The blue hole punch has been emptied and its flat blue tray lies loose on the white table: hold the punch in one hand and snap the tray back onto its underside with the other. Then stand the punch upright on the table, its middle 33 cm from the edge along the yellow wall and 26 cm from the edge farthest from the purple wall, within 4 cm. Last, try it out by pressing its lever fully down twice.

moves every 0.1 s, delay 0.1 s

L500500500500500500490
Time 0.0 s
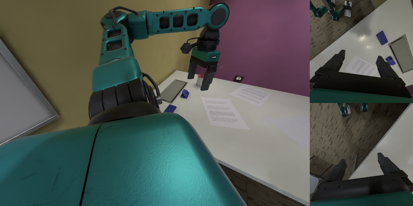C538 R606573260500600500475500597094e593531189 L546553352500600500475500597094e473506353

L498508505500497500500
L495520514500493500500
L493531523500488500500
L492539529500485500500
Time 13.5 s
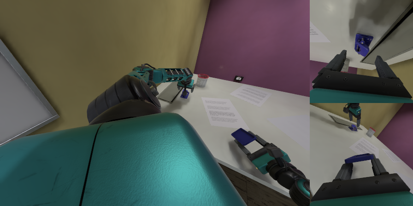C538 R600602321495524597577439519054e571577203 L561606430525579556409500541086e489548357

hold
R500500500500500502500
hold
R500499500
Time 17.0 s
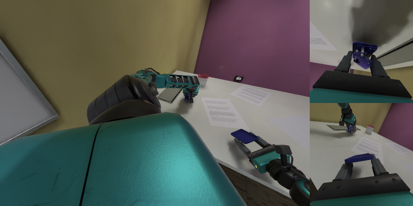C538 R600602321494523597588455516054e571576203 L568612415519578559405500530054e491552356

L510501449499491500500
L509501451499491500500
L507506462500493500500
L505511475500495500500e510510496
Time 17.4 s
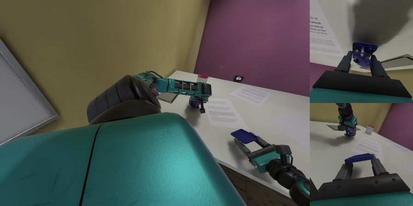C538 R600602321494523597588455516054e571576203 L572613394511579560402500517054e494556354

L503515487e508507497
L502513496
L500509499
L500503500
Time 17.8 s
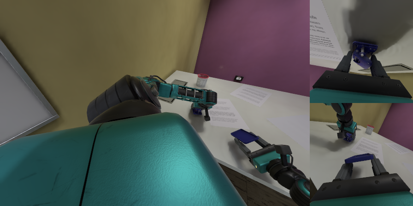C538 R600602321494524597588455516054e571576202 L573619389509579561401500514054e496559353

hold
hold
L500500500500500500520
hold
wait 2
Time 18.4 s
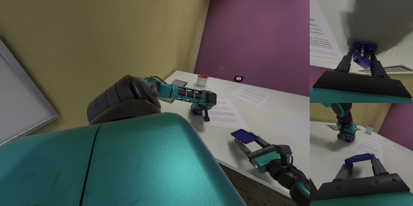C538 R600602321494524597588455516054e571576203 L573619389509579561401500514059e496559353

hold
hold
L500493500500501501510
L500481500499503501500
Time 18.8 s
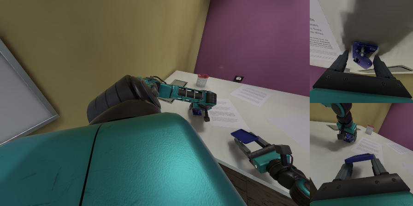C538 R600602321494524597588455516054e571576203 L573619389509579561401500514079e496558353

L500473500498507502500
L500473500497511505500
L500481500496514506500
L499491500495516506500
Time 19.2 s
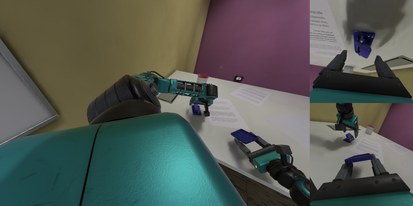C538 R600602321494523597588455516054e571576203 L573608389512581557404496527084e493552356

L498497500495517507500
L499499499495517507500
L499499500495516506500
L498499500495516506500
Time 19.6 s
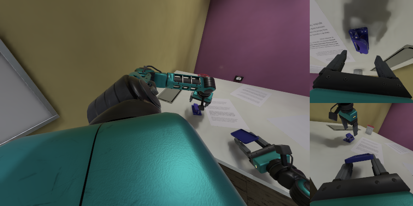C538 R600602321494523597588455516054e571576203 L572607388517587546415490551084e490548357

L498499500495517507500
L498500499495517507500
L498501499495516507500
L498500500495517507500
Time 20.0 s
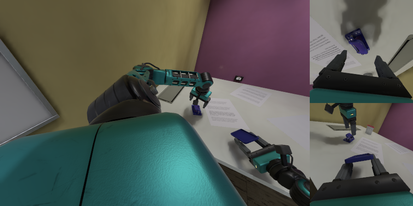C538 R600602321494524597588455516054e571576203 L571606388519592535432486572084e489546357

L498501499495517506500
L497502499495517506500
L497501500495517507500
L498501500495516507500
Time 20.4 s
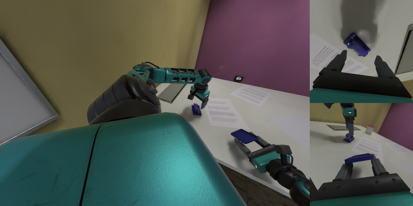C538 R600602321494524597588455516054e571576203 L571607388518595525451487586084e490546357

L497502499495516507500
L497502499495517507500
L497503499495517506500
L497503499495517506500
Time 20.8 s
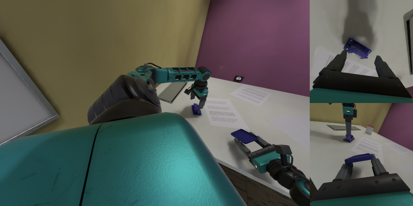C538 R600602321494524597588455516054e571576203 L569608388511599512479491597084e494548357

L496502500496517507500
L497502500496517507500
L497502500496514506500
L498502500497510504500
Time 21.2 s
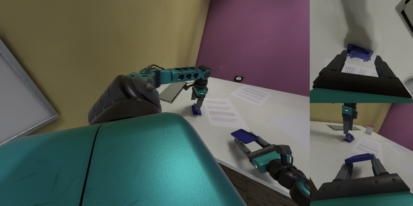C538 R600602321494524597588455516054e571576203 L568609388504600503505497600084e499549356

L498501500498507503500
L499500500499504502500
L499500500500502501500
hold
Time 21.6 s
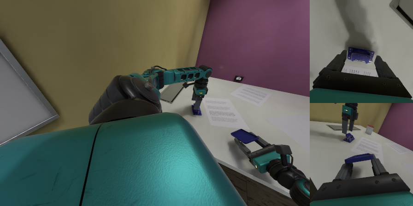C538 R600602321494524597588455516054e571576203 L567609388500600500514500599084e501550356

hold
hold
L500508501500500500496
L500516501
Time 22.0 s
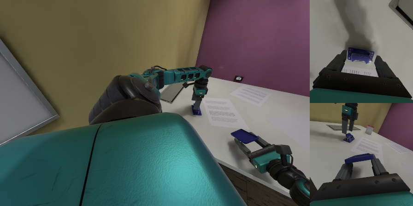C538 R600602321494523597588455516054e571576203 L567610388500600500514500599084e501550356

L501520500500501500500
L503519500
L504515500
L505510499
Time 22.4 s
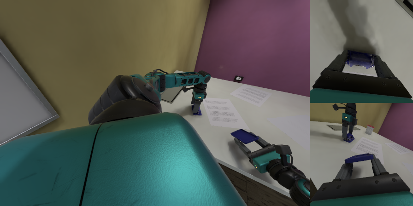C538 R600602321494524597588455516054e571576203 L568618388500600500515500599080e503553354

L504505499
hold
hold
L500500500500500500460
L500500500500500500460
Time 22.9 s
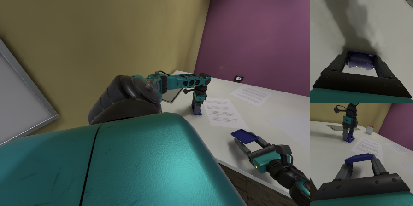C538 R600602321494524597588455516054e571576203 L569619388500600500515500599080e504554354

L500500500500500500460
L500500500500500500460
L500500500500500500490
L500500500500500500490
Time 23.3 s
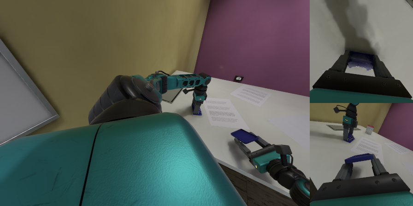C538 R600602321494524597588455516054e571576203 L569619388500600500515500599069e504554354

L500500500500500500490
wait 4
L501484497499500499500
L503468490497499498500
L507466475492498494500e486487506
L511473460488497491500e485489506
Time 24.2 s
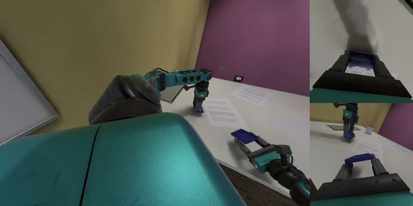C538 R600602321494523597588455516054e571576203 L571609382505600495514505599069e501550356

L513480454486496490500
L514483452484496489500
L514485451484496489500
L514485451485496489500
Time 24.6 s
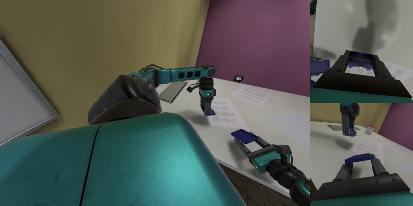C538 R600602321494523597588455516054e571576203 L577601362521594474510524597069e494548357

L516485450485496488500
L517486448484496488500
L519489447485496489500
L521492449486497490500
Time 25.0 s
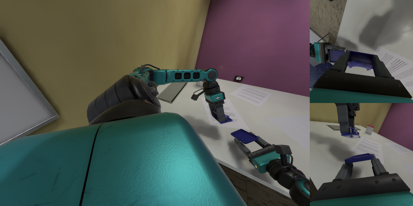C538 R600602321494523597588455516054e571576203 L584596340538582457510542590069e490549356

L517495459489498492500
L512497472493498495500e503504499
L508498483496498497500e502503499
L505499491498499498500e501503499
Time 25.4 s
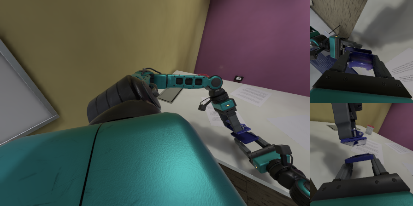C538 R600602321494524597588455516054e571576203 L590594326546573449511552585069e491552356

L502500496
L501500499499500499500
R500500500
hold
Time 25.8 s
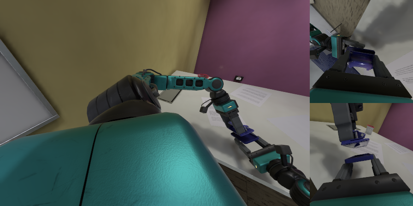C538 R600602321494524597588455516054e571576203 L590594325547572448512553584069e491553355

hold
R496494504
R493489509
R493489508
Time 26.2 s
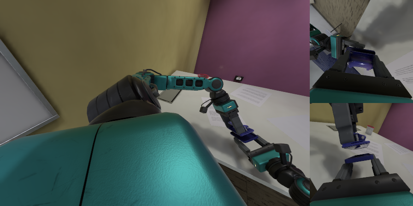C538 R599601322494523597588455516054e571576203 L590594325547572448512553584069e491553355

R495493505
R498496503
R498496503
R498497502 L500501499
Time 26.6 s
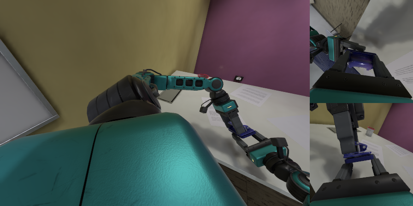C538 R597598325494524597588455516054e573574204 L590594325547572448512553584069e491553355

R498497502 L501503497
R497496503 L502504496500501501500
R496495505501499500500 L503505496
R495493506 L503506495
